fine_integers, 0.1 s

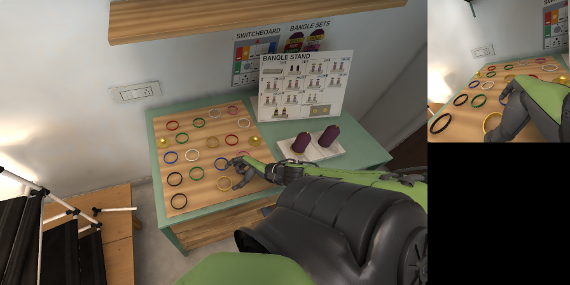R 334 -291 68, 28 69 -67, 93 -36 1, 50, tips 15 2 124, 15 91 125, 6 44 74, -10 40 66. Base. Head -37 53. Camera 109 -45 707, 48 -36 -80, -60 -80 0
33434,-29145,6832,-20783,-14255,-9320,5041,1543,191,12434,1468,9111,12540,648,4353,7392,-1029,3991,6586,0,0,0,-6383,9270

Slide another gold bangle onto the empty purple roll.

33502,-28960,6619,-21015,-14012,-9424,4980,1443,291,12434,1471,9123,12539,650,4364,7366,-1029,3999,6540,0,0,0,-6379,9271
